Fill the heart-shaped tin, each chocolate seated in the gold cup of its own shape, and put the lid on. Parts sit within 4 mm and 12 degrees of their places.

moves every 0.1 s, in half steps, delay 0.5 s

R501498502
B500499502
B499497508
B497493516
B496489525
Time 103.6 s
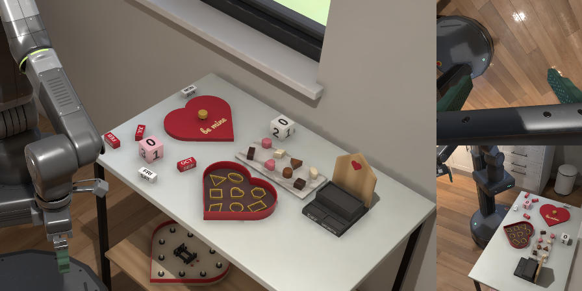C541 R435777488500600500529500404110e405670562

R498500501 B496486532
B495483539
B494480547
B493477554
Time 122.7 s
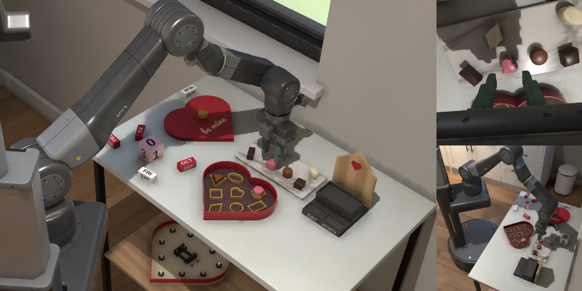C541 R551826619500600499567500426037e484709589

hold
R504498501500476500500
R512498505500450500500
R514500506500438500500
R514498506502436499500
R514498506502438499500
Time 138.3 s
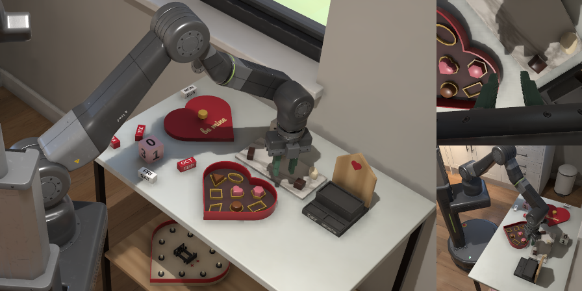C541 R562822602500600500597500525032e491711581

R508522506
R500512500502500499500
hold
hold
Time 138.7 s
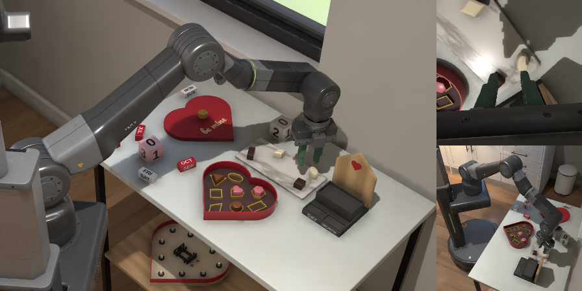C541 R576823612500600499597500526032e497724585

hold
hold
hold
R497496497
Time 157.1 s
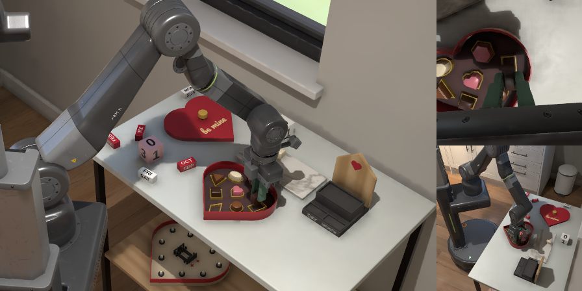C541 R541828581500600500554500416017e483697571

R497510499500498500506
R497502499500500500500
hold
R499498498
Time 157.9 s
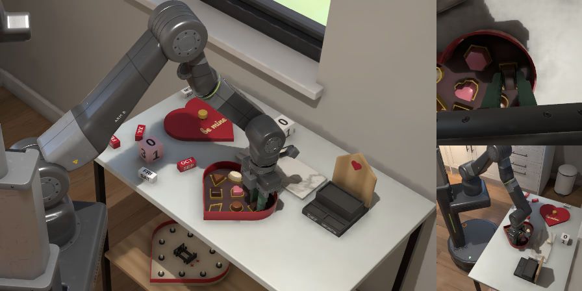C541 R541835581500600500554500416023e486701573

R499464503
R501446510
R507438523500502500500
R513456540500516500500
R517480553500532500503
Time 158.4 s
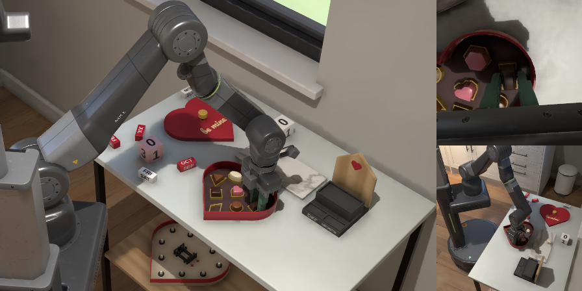C541 R541833581500600500554500416023e486701572

R524494570500538500500
R529498585500540500504
R532500593500542500500
R533500597500544500505
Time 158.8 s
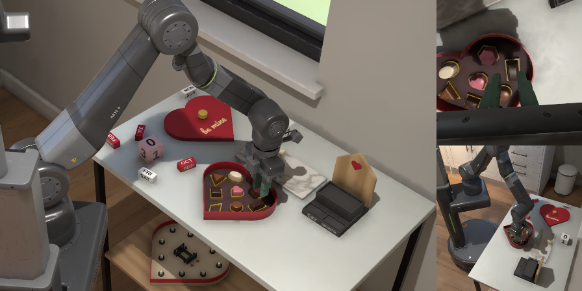C541 R543822586501600500550500413023e481696572

R532498595500544500500
R530498587502540499500
R524498570502534499500
R517500553502528499500
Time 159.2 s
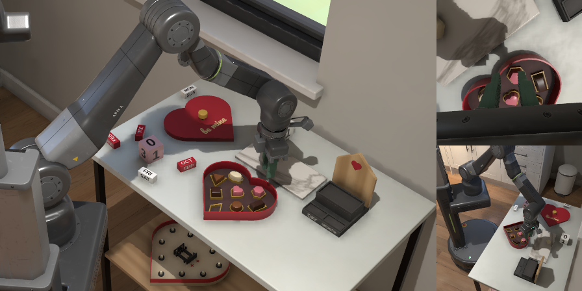C541 R549822604500600500521500402027e483703581

R513508540502522499500
R511516534502514499500
R507522523500506500500
R503522510499502498500
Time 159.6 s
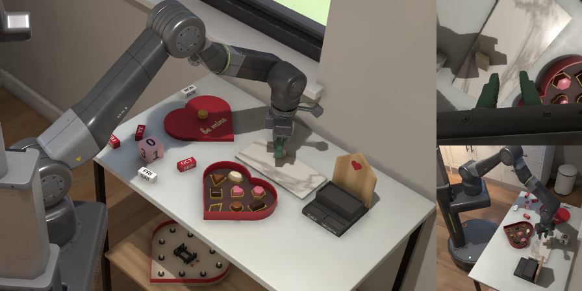C541 R556822624500600500491500400029e485712591

R500514500
hold
hold
hold
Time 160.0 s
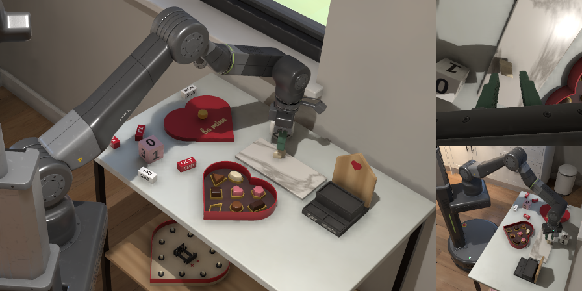C541 R558825631500600500479500402029e487719596

R499506498
R499514498
R499518498
R497518499
R497514499
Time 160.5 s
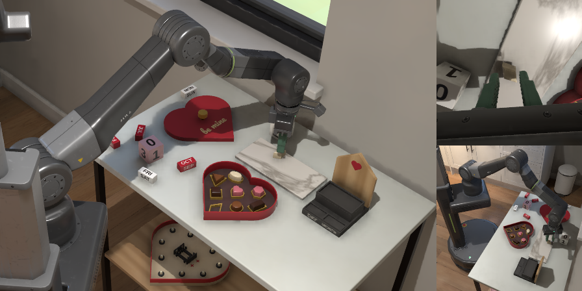C541 R559827632500600500479500402029e487720596

R497512499
hold
hold
R499498498502500499487
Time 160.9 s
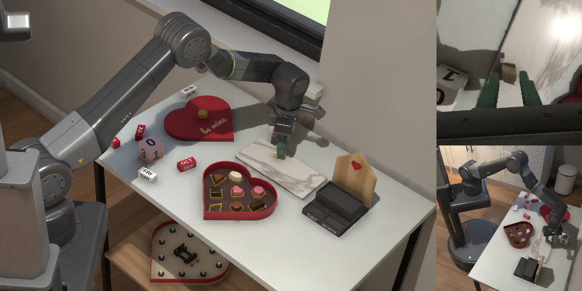C541 R559831632500600500479500402029e488723597

hold
hold
hold
hold
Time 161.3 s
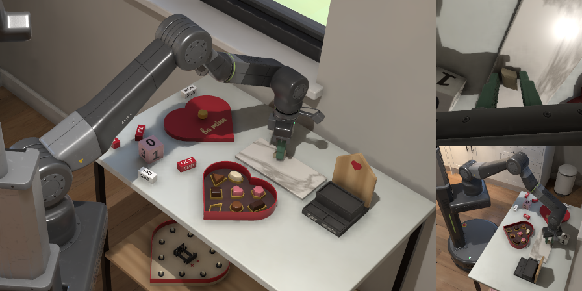C541 R559833632500600500479500402029e489724597

hold
R497494497
R497482497500500500494
R497466497
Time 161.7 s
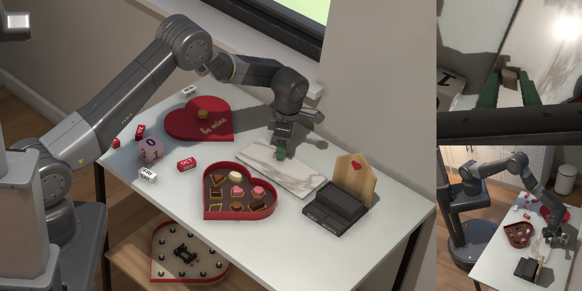C541 R559833632501600500479501402022e489724597

R494444494
R487432485
R476444470500494500500
R463468457501488502500
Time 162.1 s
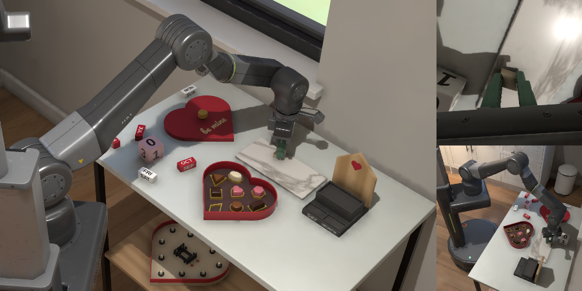C541 R559833631501600500479500402020e489723597

R453486446501484502500
R446494437498484501500
R440496429498482501500
R435498422500480500500
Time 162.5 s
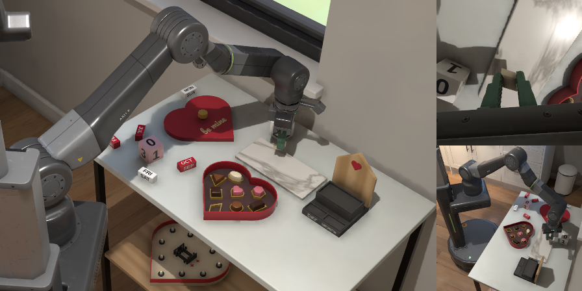C541 R557821629501600501480501402020e484713593

R433498421500480500500
R433498421498480501500
R433498421498480501500
R433498423500480500500
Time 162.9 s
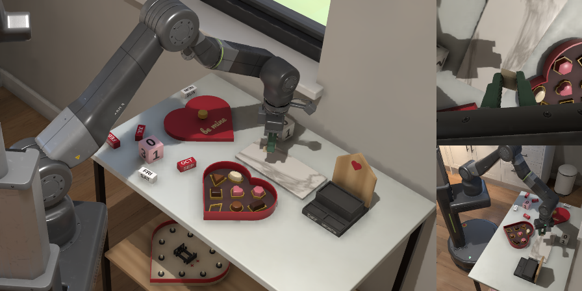C541 R547819617500600500491500400020e479701586

R440498431500482500500
R450500440500486500500
R460500454498486501500
R468504464498484501500
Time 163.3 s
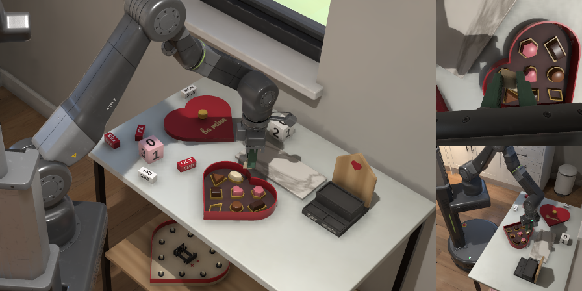C541 R534819602500600500505500400020e473693579

R471520469
R476534472
R484534482
R491528492
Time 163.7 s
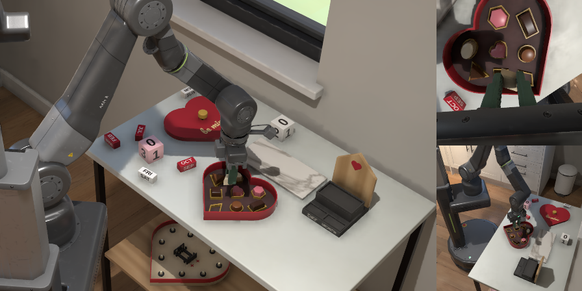C541 R520819585500600501520501402020e467685570

R497514499
hold
hold
R497512499
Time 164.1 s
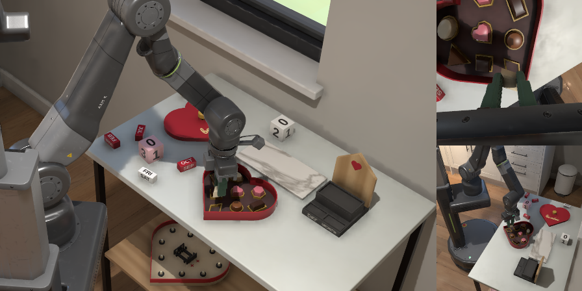C541 R515823579500600500526500403020e468685570

R497524499
R500526500
R500522500
R497520499502498499500
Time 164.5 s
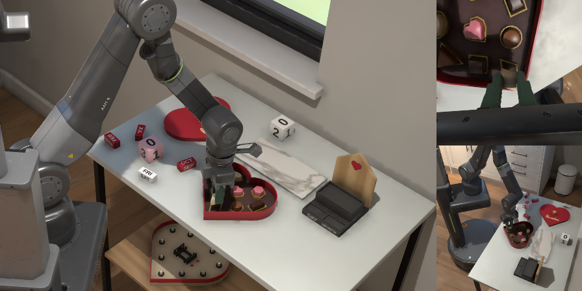C541 R515827578500600500525500403020e470687571

R497518499502498499510
R497510499500500500506
hold
hold
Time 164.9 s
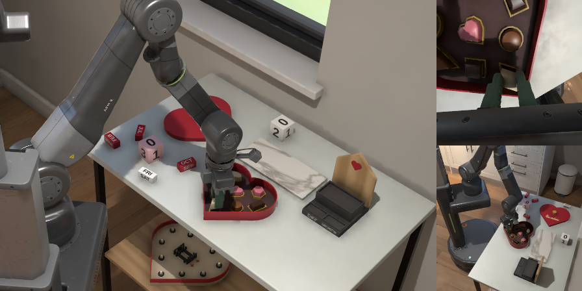C541 R515832578500600500525500403020e474691573

hold
hold
hold
hold
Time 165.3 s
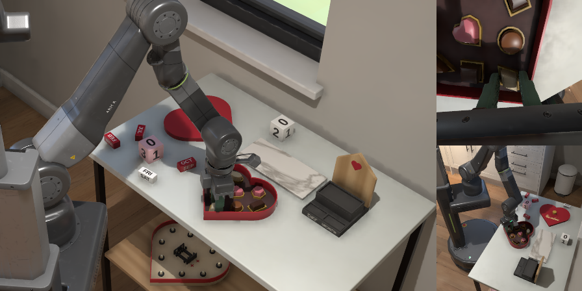C541 R515835578500600500526500403030e475692574

R500484500
R499464503
R497444511
R494436527500500500503
R491452557
R489476585500500500504
R488492600
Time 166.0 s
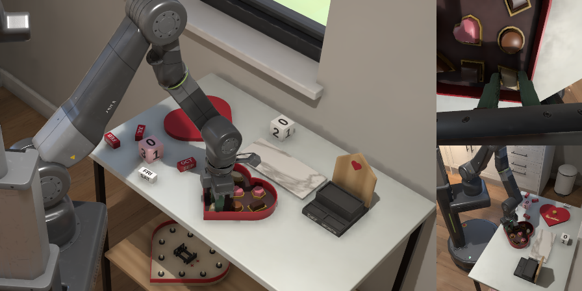C541 R515832578500600500526500403026e473690572

R487498603
R486500601
R486500601500500500504
R486498601
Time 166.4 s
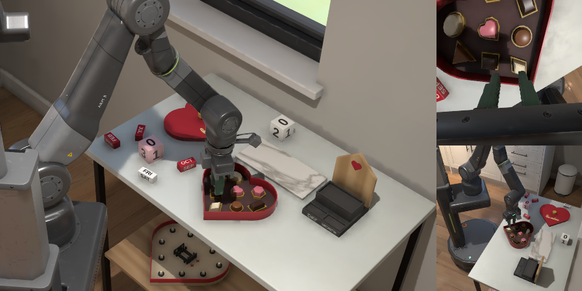C541 R513821587500600500526500403030e464685575

R486498601502498499500
R485498599
R487498598502500499504
R488498600
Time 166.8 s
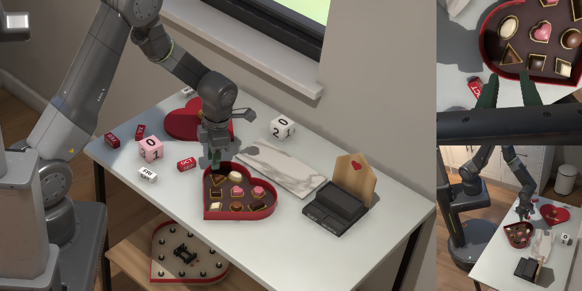C541 R511821610500600500526500403034e461689586

R486500601
R486498601
R487498597500500500504
R489504585
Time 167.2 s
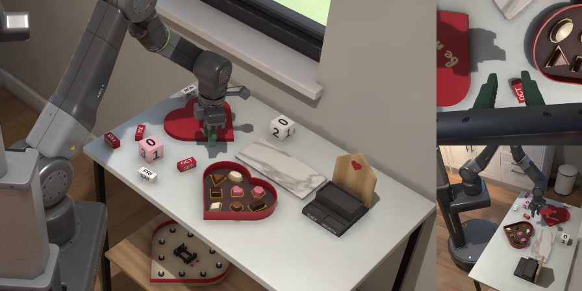C541 R508821633500600500527500404038e458694597

R491512570
R494518540
R494520514
R499512503
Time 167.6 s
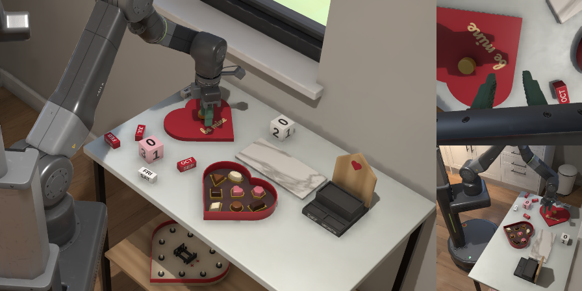C541 R505821655500600500526500404042e455702608

R500502500502498499500
R499498498
hold
R497500499
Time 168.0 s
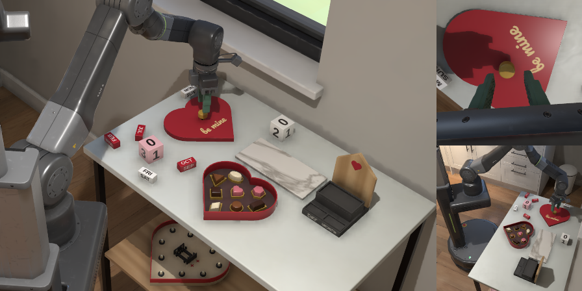C541 R503824668500600499526499404042e455708613

R497508499
R497518497
R497524497
R497524499
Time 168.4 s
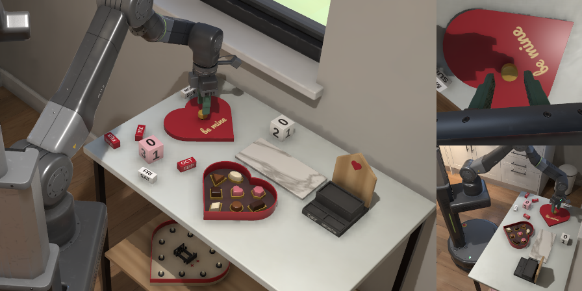C541 R503826668500600500527500404042e455709614

R497520499
R497516499501500502460
R497508499501500502460
R499500498500500500460
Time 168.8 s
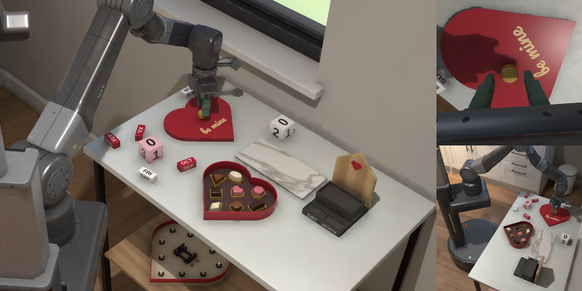C541 R503829668500600500527500404042e456711615

hold
R497498499500500500468
hold
R497496499
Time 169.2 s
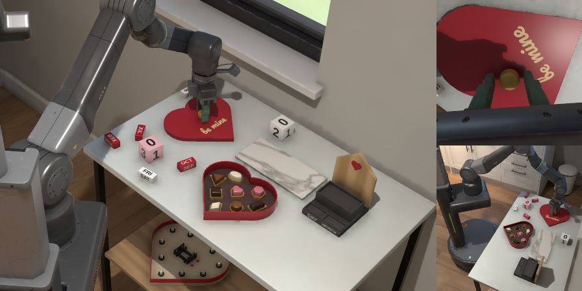C541 R503833668499600500527500404042e457713616

R497482499
R499462498
R499436496
R501420491
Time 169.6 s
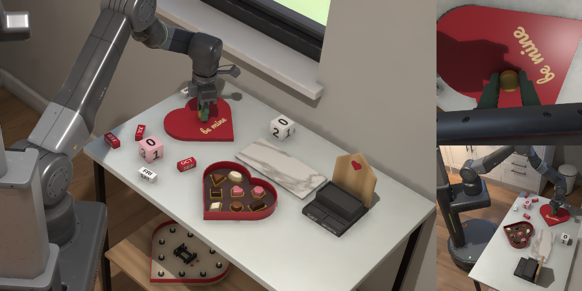C541 R503833668500600500527500404027e457713616

R505428475500504500500
R510452459500510500500
R512474452500526500500
R511488450500542500500
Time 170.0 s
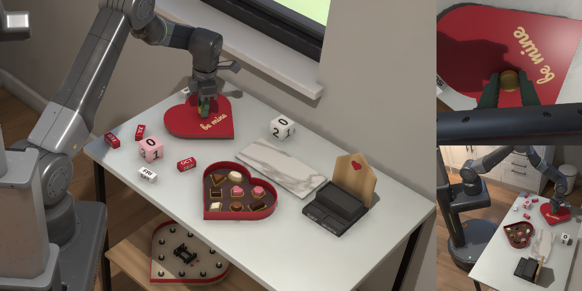C541 R503826668500600500527500404027e455709614

R515496436500548500500
R522498417499552498500
R526498404499556498500
R527498399500558500500
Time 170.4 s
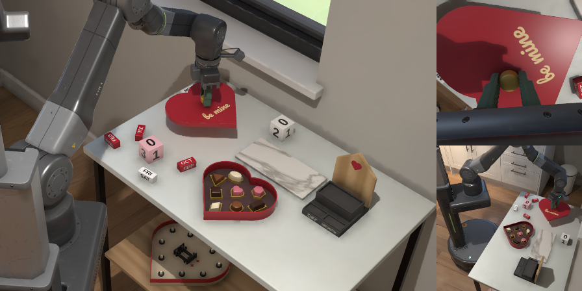C541 R505815661500600500517500401027e454701606

R528498397500560500500
R528498397500560500500
R528496397498560501500
R528498397498558501500
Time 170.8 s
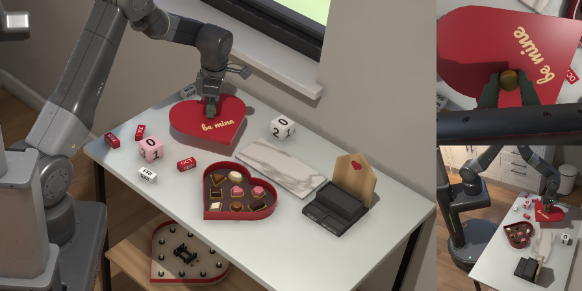C541 R510815644500600500477500403027e457695598

R525498402500556500500
R523498409499552498500
R519496427497544499500
R513498448500536500500
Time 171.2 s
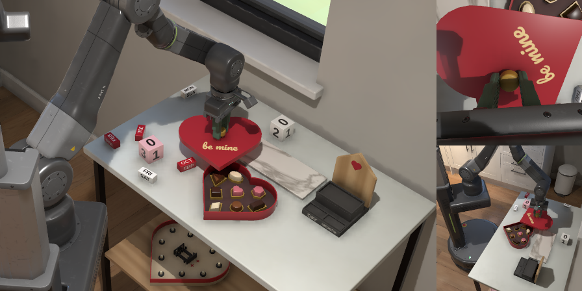C541 R516815624500600501441500420027e460691590

R509500463500532500500
R507504470500532500500
R506520467500520500500
R507534464
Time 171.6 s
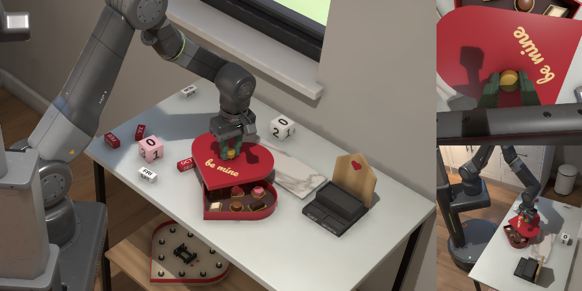C541 R523814602500600500411500454027e465687578

R507536475
R501528491
R497516499
hold
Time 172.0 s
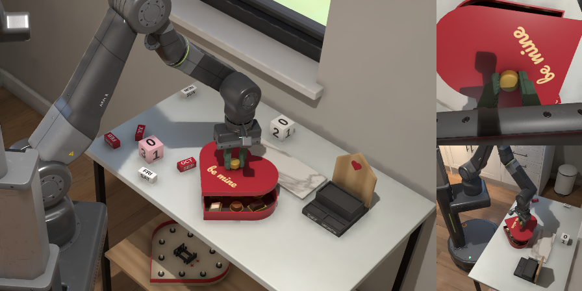C541 R525817594500600501403500474027e468688575

hold
hold
R499502498
R500508500499500498500
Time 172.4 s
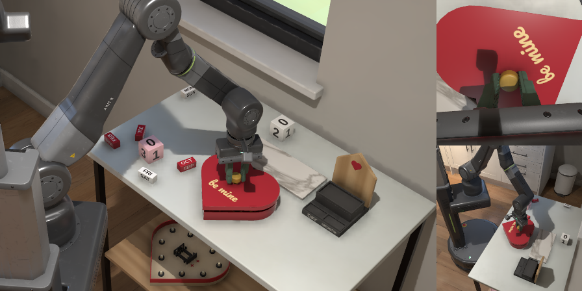C541 R526823591500600500403500474027e472691575

R500512500
R498512501
R499512498
R499512498
R497510499
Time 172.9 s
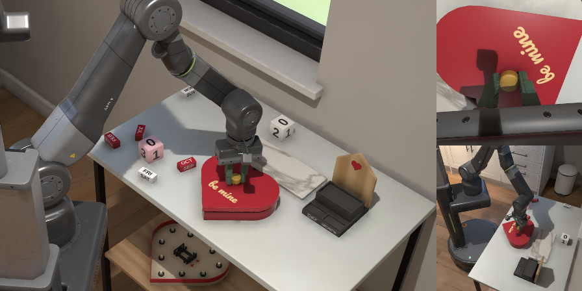C541 R526824591500600500403500474027e473691576

R497508499
R497504499
hold
hold
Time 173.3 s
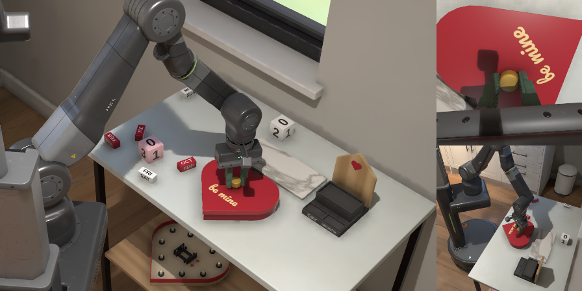C541 R526828591500600500403500474027e474693577

R498502501500502500517
hold
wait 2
R499500498
hold
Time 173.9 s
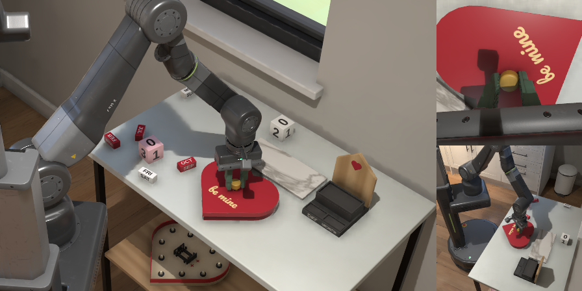C541 R526829591500600500403500474027e475694577

R497490499500500500508
R497472499
R497448499500500500517
R500424500
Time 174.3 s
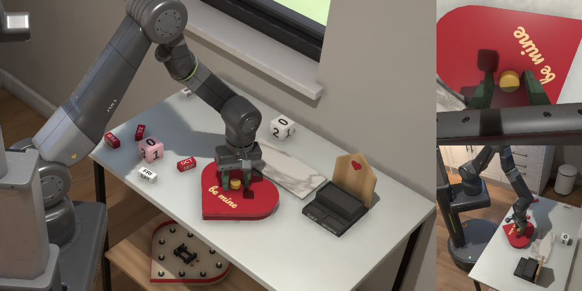C541 R526829591500600500403500475044e475694578

R498412501500500500516
R497412499
R497426499500500500505
R497450499
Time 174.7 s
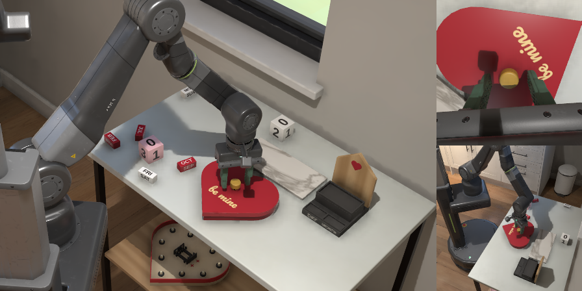C541 R526823591500600500403500475069e472691575

R500472500
hold
R497498499
hold
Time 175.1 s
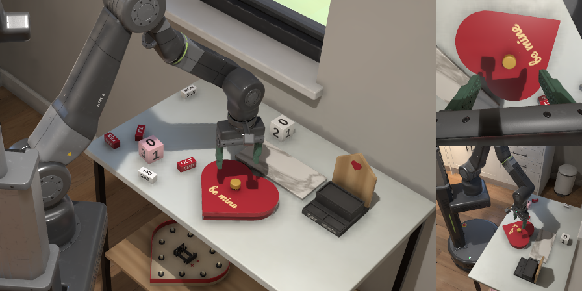C541 R526805591500600500403501475090e463682569

hold
hold
hold
hold
